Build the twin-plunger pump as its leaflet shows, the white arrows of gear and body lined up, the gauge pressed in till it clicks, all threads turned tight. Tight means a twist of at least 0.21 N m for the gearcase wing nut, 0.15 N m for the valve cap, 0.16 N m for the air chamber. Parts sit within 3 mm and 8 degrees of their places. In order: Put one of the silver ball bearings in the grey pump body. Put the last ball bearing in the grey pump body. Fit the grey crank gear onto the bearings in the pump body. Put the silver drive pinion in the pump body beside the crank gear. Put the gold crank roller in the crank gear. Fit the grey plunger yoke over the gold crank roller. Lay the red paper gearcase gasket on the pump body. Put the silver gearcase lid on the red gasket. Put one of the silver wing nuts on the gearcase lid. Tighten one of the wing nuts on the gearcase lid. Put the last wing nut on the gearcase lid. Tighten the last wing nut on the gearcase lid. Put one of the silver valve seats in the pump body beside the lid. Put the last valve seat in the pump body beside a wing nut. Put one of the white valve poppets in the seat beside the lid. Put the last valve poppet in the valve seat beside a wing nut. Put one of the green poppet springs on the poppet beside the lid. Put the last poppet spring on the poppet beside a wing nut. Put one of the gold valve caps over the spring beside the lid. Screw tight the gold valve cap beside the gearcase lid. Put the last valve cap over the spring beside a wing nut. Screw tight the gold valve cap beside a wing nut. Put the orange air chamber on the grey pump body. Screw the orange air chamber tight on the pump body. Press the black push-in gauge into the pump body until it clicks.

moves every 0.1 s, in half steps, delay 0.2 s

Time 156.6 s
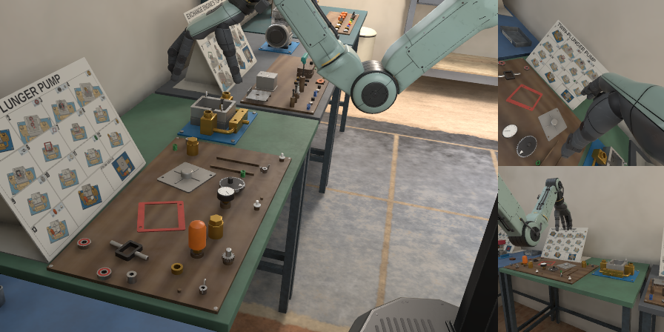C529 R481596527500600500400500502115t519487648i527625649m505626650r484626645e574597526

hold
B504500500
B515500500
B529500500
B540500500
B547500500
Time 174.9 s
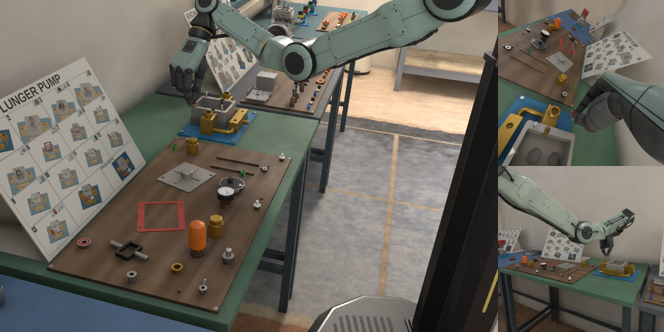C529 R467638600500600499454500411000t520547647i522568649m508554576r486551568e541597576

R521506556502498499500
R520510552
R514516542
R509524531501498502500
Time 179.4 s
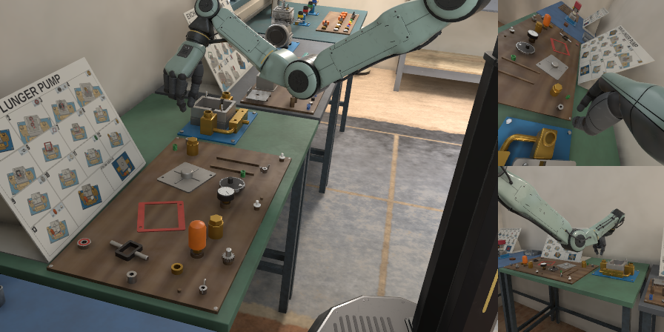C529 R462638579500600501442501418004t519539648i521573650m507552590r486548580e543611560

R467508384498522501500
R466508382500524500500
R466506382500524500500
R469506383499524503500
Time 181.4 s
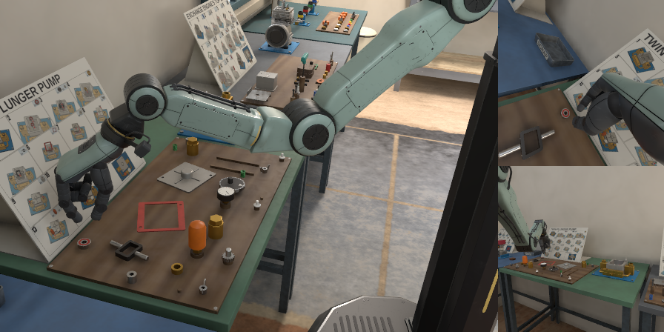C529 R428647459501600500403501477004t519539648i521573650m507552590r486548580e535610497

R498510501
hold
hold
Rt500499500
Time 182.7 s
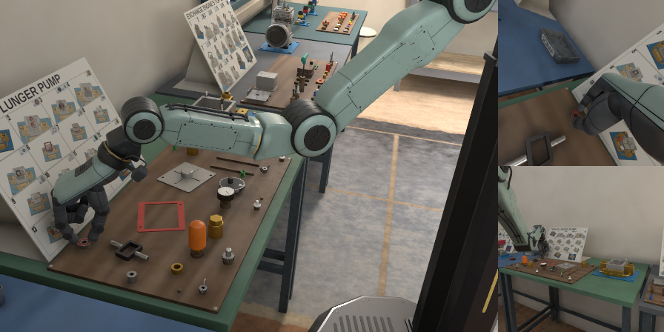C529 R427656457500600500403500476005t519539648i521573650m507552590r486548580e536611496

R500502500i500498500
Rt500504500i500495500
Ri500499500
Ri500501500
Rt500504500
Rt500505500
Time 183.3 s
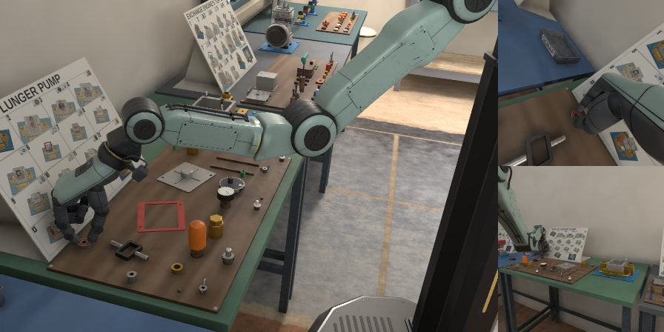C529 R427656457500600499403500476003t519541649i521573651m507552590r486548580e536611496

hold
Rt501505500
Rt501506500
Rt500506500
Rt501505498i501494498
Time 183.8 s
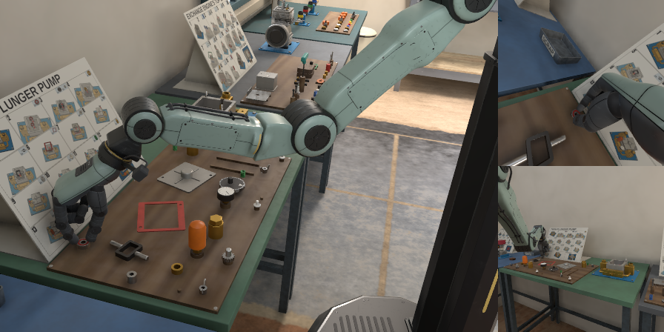C529 R427656457500600499403500476001t519543649i521574651m507552590r486548580e536611496

Rt501514495i502485496m501500497r500501497
Rt503521492i504477493m501500496r500500496
Rt503522491i504478492
Rt503522491m500500496r500500497
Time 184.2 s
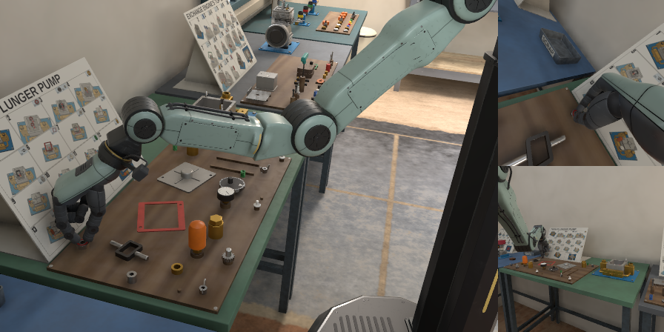C529 R427656457500600499403499476000t519549648i522570650m508552588r486549578e536611496

Ri503479491m500500496r500500497
Rm500500496r500500497
Rm500500496r500501497
Rm500500496r500501497
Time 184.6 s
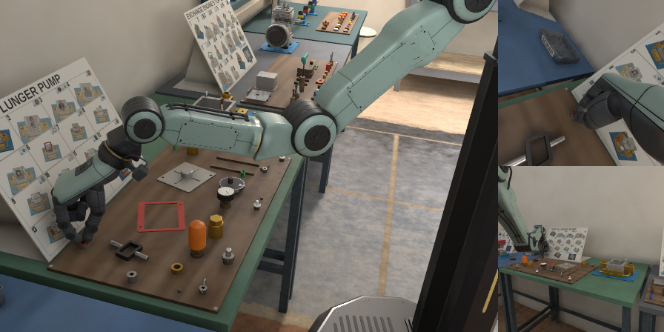C529 R427656457499600499403499476000t518549648i523568650m508553584r486548575e536611496

hold
Rm500500497r500501497
hold
R502504499m500501498r500501498
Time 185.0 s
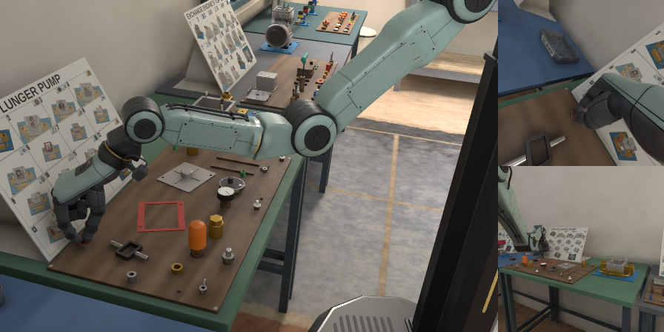C529 R427656457499600499403499476000t518549648i523568650m508553579r486549571e536611496

R502502499m500501498r500501498
R502500499
R502496499
R500488500
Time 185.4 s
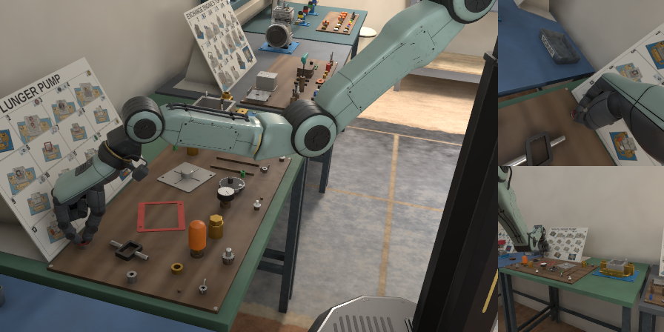C529 R427656457499600499403499476000t518549648i523568650m508554576r486551568e536611496

R500482500
R500478500
R500486500
hold
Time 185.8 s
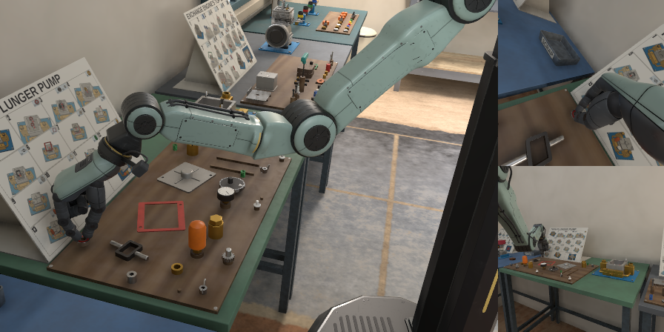C529 R427653457500600499403500476000t518549648i523568650m508554576r486551567e536611496

hold
hold
R501492502
R502484506
R505480513
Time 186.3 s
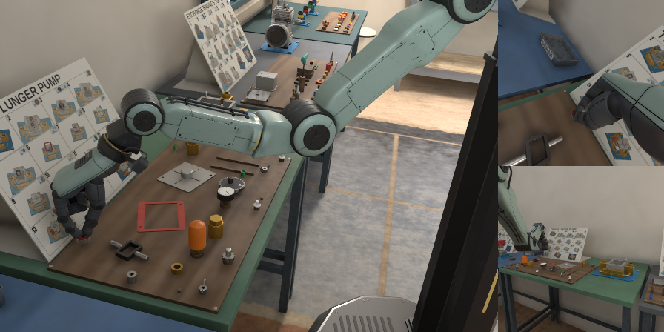C529 R427652457500600500403500476000t518549648i523568650m508554576r486551567e535611496

R508482522
R512484532
R514486542
R516488549
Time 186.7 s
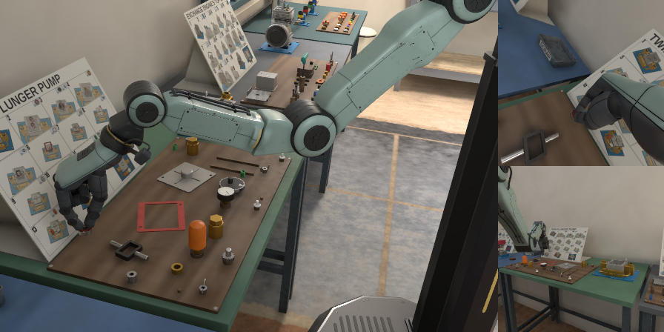C529 R428648460499600499403499476000t518549648i523568650m508554576r486551567e537613498

R520488552
R521492556
R519492557
R520494559
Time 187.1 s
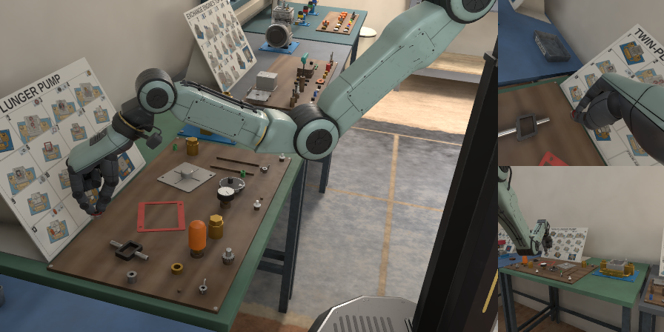C529 R432645471499600499403499476000t518549648i523568650m508554576r486551567e540617504

R520496559
R522496558
R522494558
R520494559
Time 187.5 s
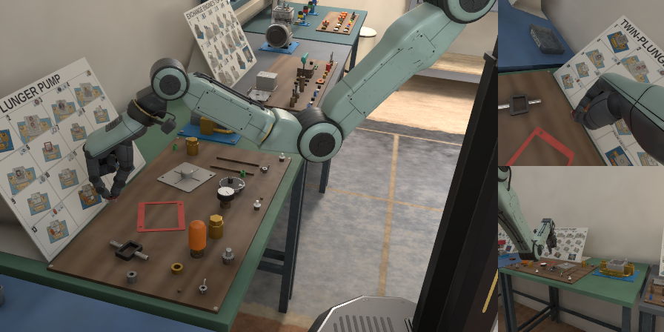C529 R437644484499600499403499476000t518549648i523568650m508554576r486551567e544621511

R520496559
R520496559
R522494558
R522494558
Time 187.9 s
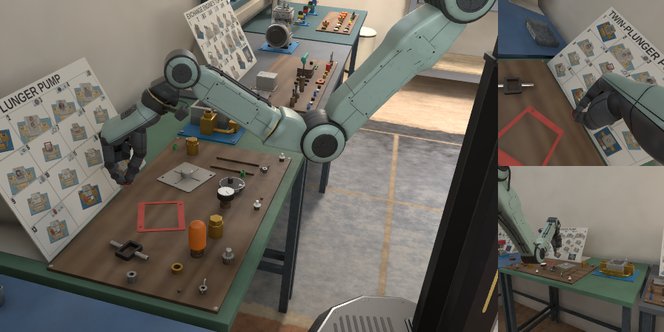C529 R441643497499600499403499476000t518549648i523568650m508554576r486551567e547624516

R520494559
R520496559
R520496559
R522494558
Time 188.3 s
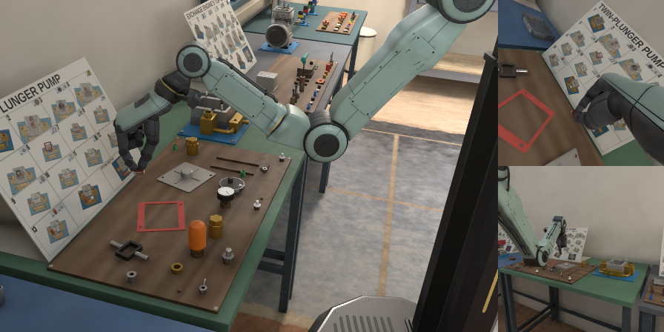C529 R446642510499600499403499476000t518549648i523568650m508554576r486551567e550627522

R522494558
R520496559
R520496559
R520494559
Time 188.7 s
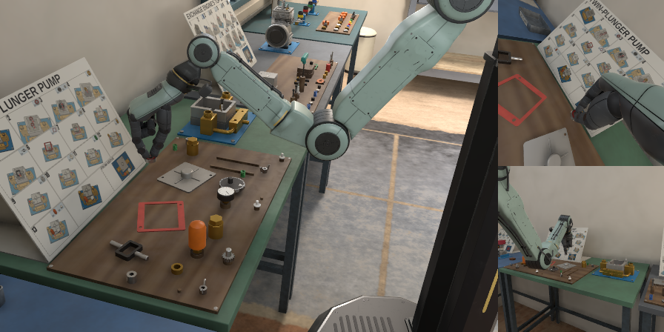C529 R451641523499600499403499476000t518549648i523568650m508554576r486551567e553628528

R522494558
R522494558
R520494559
R520494559
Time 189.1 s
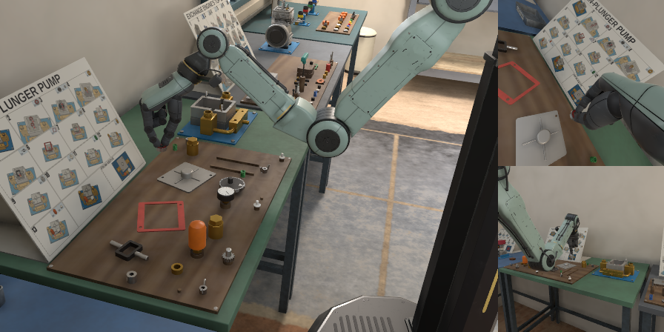C529 R456639536499600499403499476000t518549648i523568650m508554576r486551567e555629533

R520494559
R522496558
R522496558
R520494559
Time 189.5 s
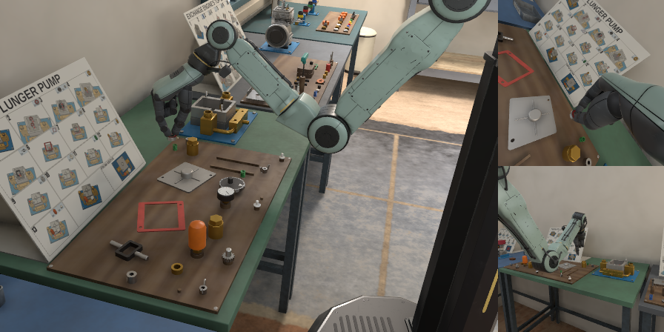C529 R460638547499600499403499476000t518549648i523568650m508554576r486551567e556629537

R520494559
R522494558
R522494558501502497500
R520494559
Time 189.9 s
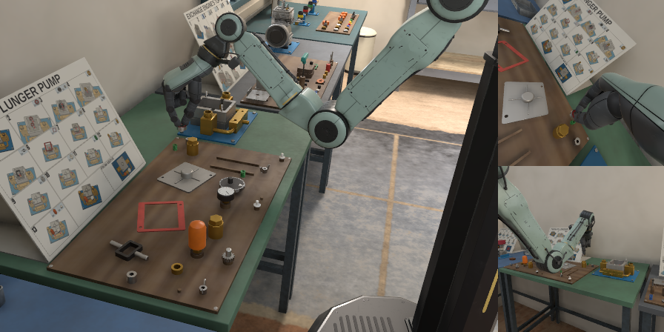C529 R465637562499600499403499476000t518549648i523568650m508554576r486551567e558628545

R520496559
R520496559
R522494558
R522494558
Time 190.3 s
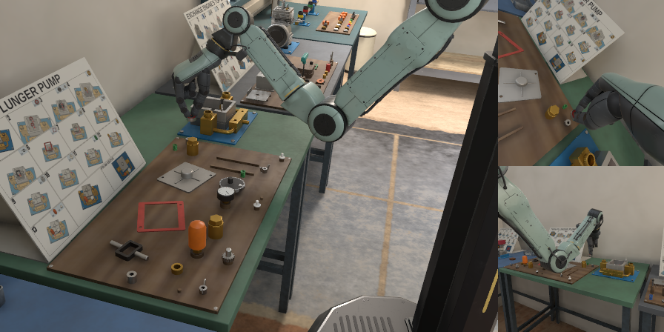C529 R470636575500600500403500476000t518549648i523568650m508554576r486551567e559626551

R522494558
R520494559
R520494559
R522496558
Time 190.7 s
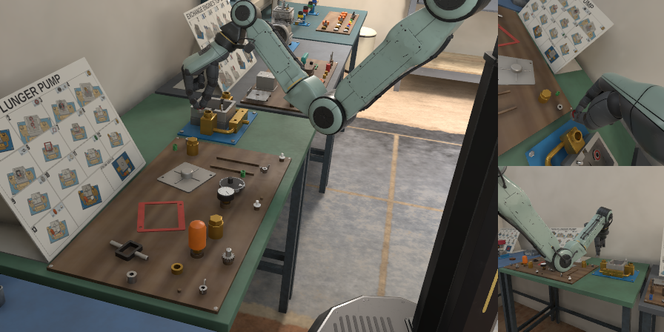C529 R474635588500600500403500476000t518549648i523568650m508554576r486551567e560624558

R522498558
R522500558
R522504558
R520512554
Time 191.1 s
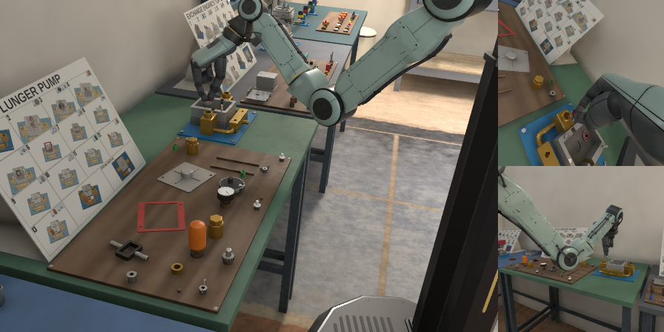C529 R479634601500600500403500476000t518549648i523568650m508554576r486551567e561622564

R516520549
R513530536
R509536524
R504536511
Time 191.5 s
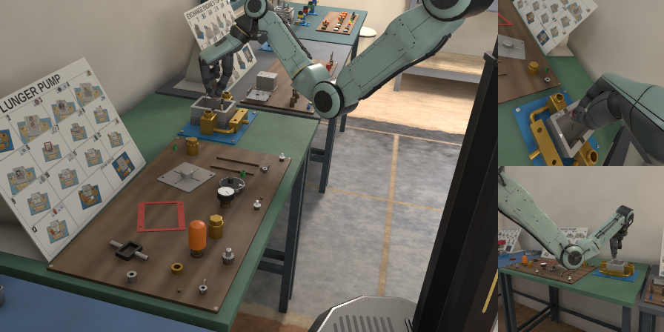C529 R483638612501600499403500476000t518549648i523568650m508554576r486551567e563620569

R501532504503500501500
R500528500
R500520500
R500510500
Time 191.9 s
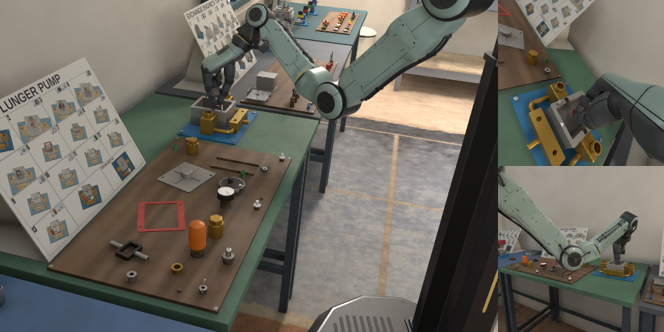C529 R484645615500600500403500476000t518549648i523568650m508554576r486551567e565622568

hold
hold
hold
R501502497
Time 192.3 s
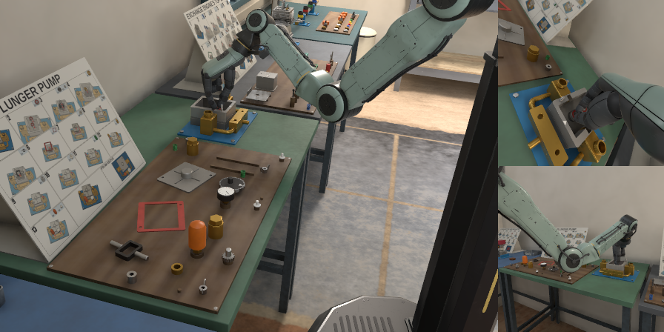C529 R484647615500600500403500476000t518549648i523568650m508554576r486551567e565622567

R501504497498500501500
R499506498
R500506500
R500508500
R500506500
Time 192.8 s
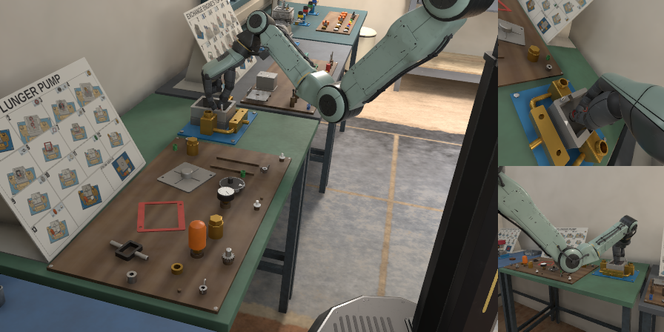C529 R484648614500600500403500476000t518549648i523568650m508554576r486551567e566623567

R500506500
R500506500
hold
R502502499
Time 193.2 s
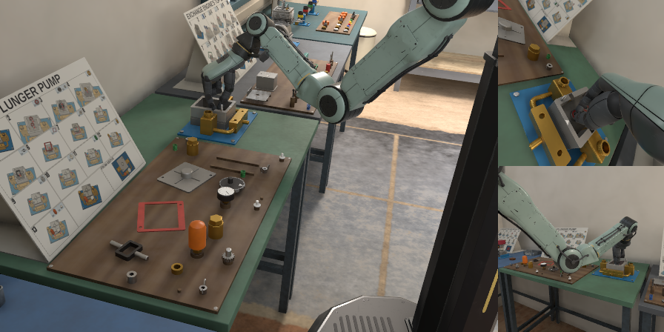C529 R484650614500600499403500476000t518549648i523568650m508554576r486551567e566623567

hold
R500502500
hold
hold
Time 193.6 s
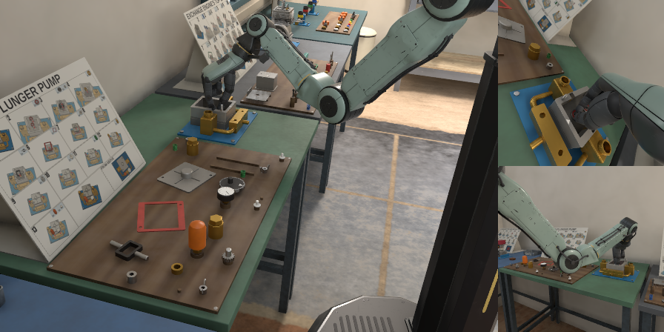C529 R484650614500600500403500476000t518549648i523568650m508554576r486551567e566623567

Rt503519492i502482492m500500501r500500501
Rt502508496i500491496m500499506r500499505
Rt502495500i499501500m500498509r500499506
Rt501491501i498505501m500499507r500496509
Rt502490501i499506501r500498508
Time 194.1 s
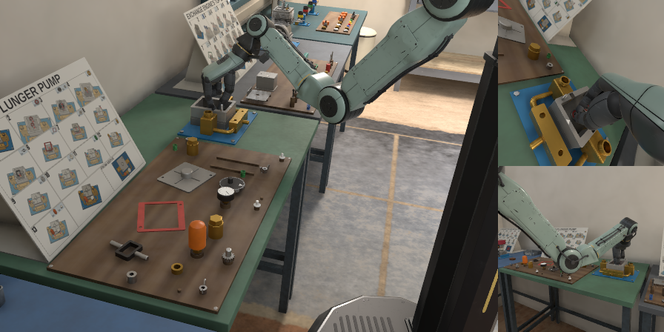C529 R484651614500600499403500476000t518548648i522568649m508553579r486550570e566623567

Rt500492501i498507501m500500503
Rt500497500i499506501r500501503
Rm500500503
R500492500t500501500m499500503
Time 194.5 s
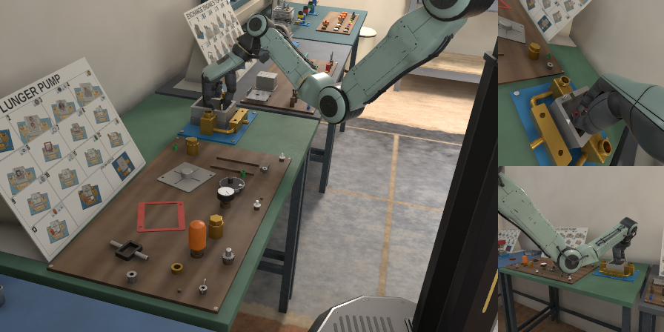C529 R484650614500600499403500476004t520539649i521572650m508552585r486548579e566623567

R500474500i500500499
R500460500i500498499
R500458500m500501501
R500468500
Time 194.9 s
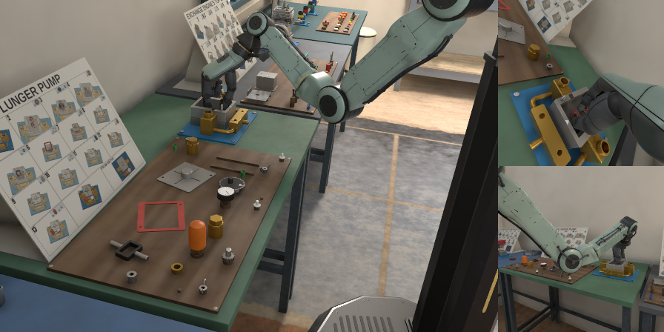C529 R484647614500600500403500476006t520539649i521575650m508552589r486548580e565622568

R500486500
hold
hold
hold
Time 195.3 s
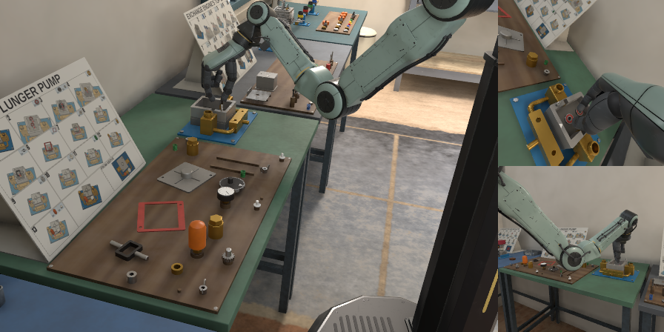C529 R484642614500600500403500476005t520539649i521574650m508553590r486548580e564621569

R500496500
R500486500e500486500
R500472500e502472499
R500460500e500462500
R502452499e498458501
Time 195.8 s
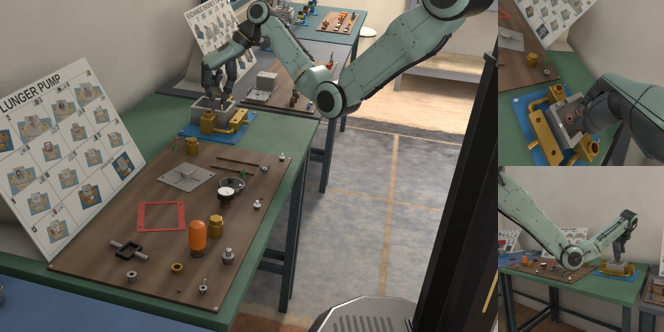C529 R484639614500600499403500476005t520539649i521574650m508553590r486548580e564618569

R500450500e499456503
R500456500e498458501
R499460498e500460500
R500460500e500460500
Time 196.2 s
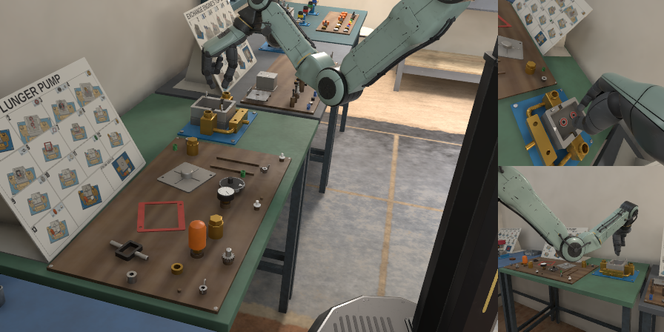C529 R484630614500600500403500476005t520539649i521574650m508553590r486548580e564611569

R500462500e500460500
R500462500e502460499
R500460500e502460499
R500458500e500460500
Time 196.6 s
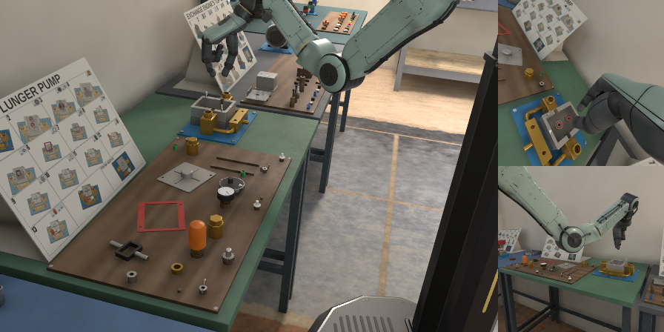C529 R484620614500600499403500476005t520539649i521574650m508553590r486548580e564600569

R500460500e500460500
R500462500e502460499
R500468500e503462497
R500480500e503472497
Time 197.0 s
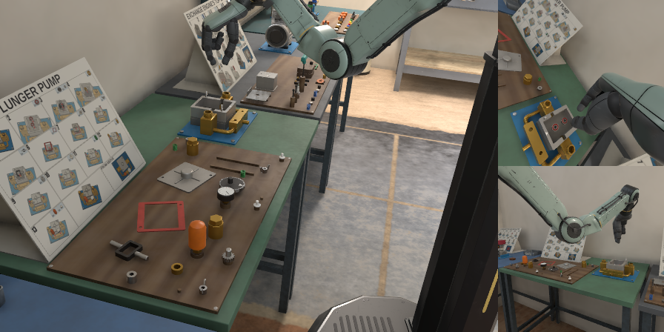C529 R484611614500600500403500476005t520539649i521574650m508553590r486548580e564591569

hold
hold
hold
hold
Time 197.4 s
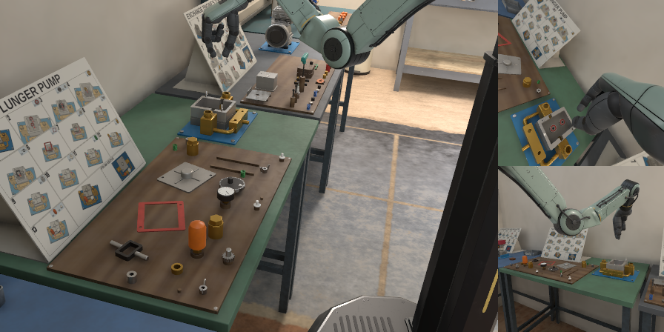C529 R484608614500600499403500476005t520539649i521574650m508553590r486548580e564587569

hold
R501484497t500497500i500502500
R500470496
R501468480t500498500
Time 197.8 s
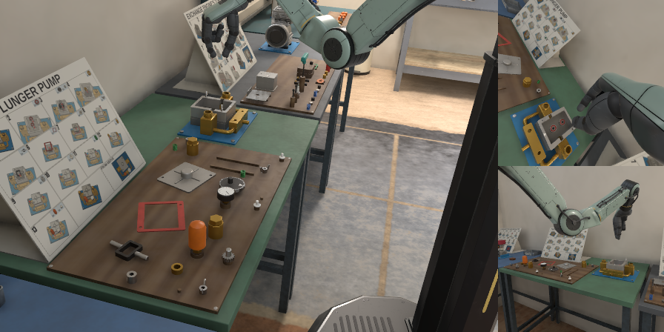C529 R484607614500600499403500476006t520539649i521574650m508553590r486548580e564587569

R506478459500502500500
R510500434500506500500
R511520415500508500500
R512536401499512498500
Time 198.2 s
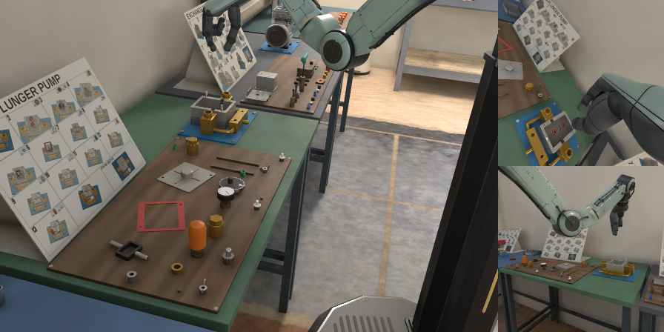C529 R485603606499600500402499479009t519536649i521575650m508553590r486548580e565590564

R513544397499516498500
R514546396500518500500
R514546396498518501500
R514546396498520501500
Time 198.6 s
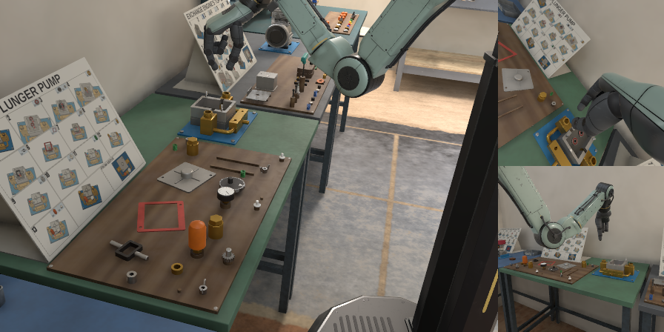C529 R488612584500600500400500490009t519536649i521575650m508553590r486548580e574601547

R514546394500520500500
R514546394500520500500
R514548396500520500500
R514548396500520500500
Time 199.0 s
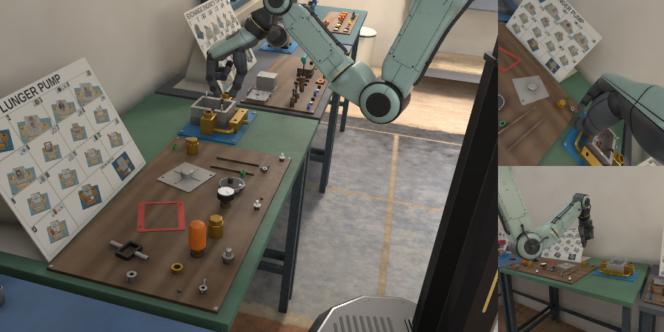C529 R491622561500600500400500506009t519536649i521575650m508553590r486548580e588608530

R514546396498520501500
R513546397498518501500
R513546399500516500500
R513546410500512500500
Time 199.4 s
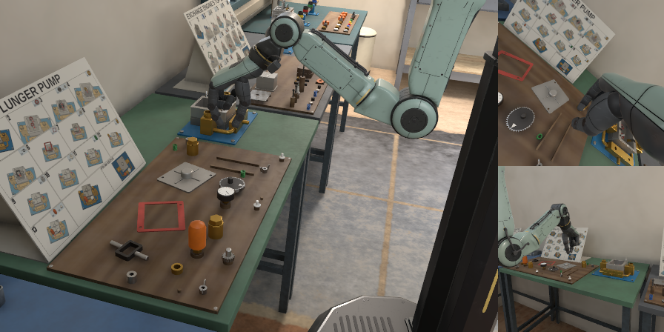C529 R494631541500600500402500519009t519536649i521575650m508553590r486548580e599610523

R512544423498508501500
R507542440
R505540456497502499500
R503534473
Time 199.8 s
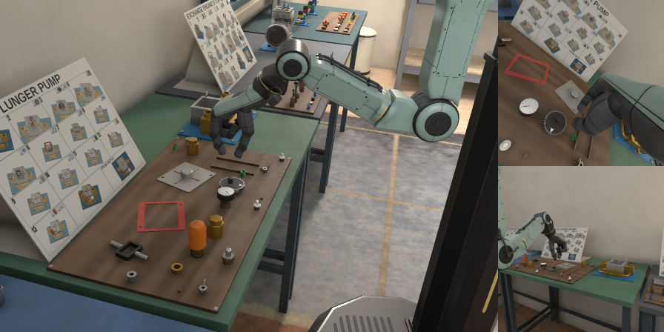C529 R496642521500600501404500528009t519536649i521575650m508553590r486548580e609610521

R502526489
R501516497
hold
hold
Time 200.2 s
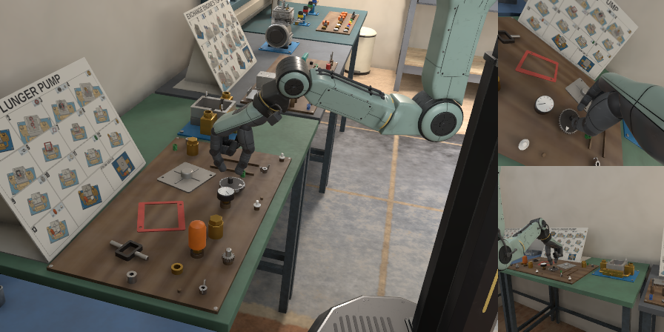C529 R497648517500600500404500528009t519536649i521575650m508553590r486548580e610610521

hold
R501508502
R501516502
R501520502
R500518500501500502500
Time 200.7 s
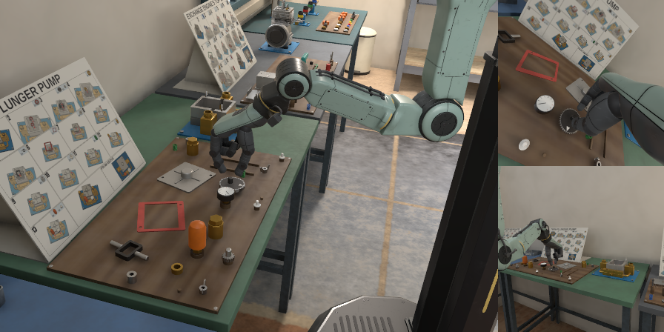C529 R497649517500600500404500528009t519536649i521575650m508553590r486548580e611610521

R500516500
R500512500
hold
hold
